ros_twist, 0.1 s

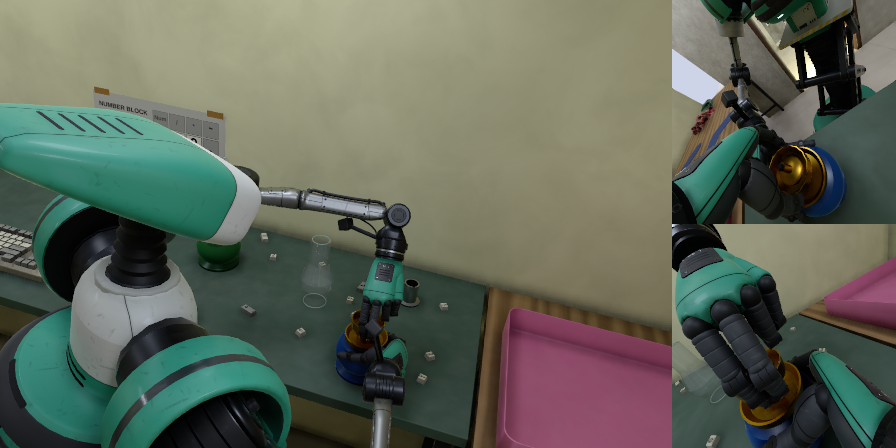R 521 74 62, 1 86 -50, 100 -2 0, 96, tips 16 -20 118, 22 99 126, 4 102 126, -11 101 123, -28 99 105. L 518 74 128, 4 -1 -100, 72 69 2, 59, tips 17 -9 124, 23 -85 125, 6 -82 126, -10 -43 56, -22 -41 51. Base. Camera -111 -606 868, 52 70 -49, 83 -55 11

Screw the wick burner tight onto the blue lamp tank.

right_twist: {linear: {x: 0.000, y: 0.000, z: 0.000}, angular: {x: 0.00, y: 0.00, z: 0.00}}
right_gripper: {position: 0.090}
right_thumb: {thumb_x: 0.000, thumb_y: 0.000, thumb_z: 0.000}
right_index: {index_x: 0.000, index_y: 0.000, index_z: 0.000}
right_middle: {middle_x: 0.000, middle_y: 0.000, middle_z: 0.000}
right_ring: {ring_x: 0.000, ring_y: 0.000, ring_z: 0.000}
right_little: {little_x: 0.000, little_y: 0.000, little_z: 0.000}
left_twist: {linear: {x: 0.000, y: 0.000, z: 0.000}, angular: {x: 0.00, y: 0.00, z: 0.00}}
left_gripper: {position: 0.044}
left_thumb: {thumb_x: -0.012, thumb_y: 0.003, thumb_z: -0.001}
left_index: {index_x: 0.000, index_y: 0.000, index_z: 0.000}
left_middle: {middle_x: 0.000, middle_y: 0.000, middle_z: 0.000}
left_ring: {ring_x: 0.000, ring_y: 0.000, ring_z: 0.000}
left_little: {little_x: 0.000, little_y: 0.000, little_z: 0.000}
cmd_vel: {linear: {x: 0.000, y: 0.000}, angular: {z: 0.00}}
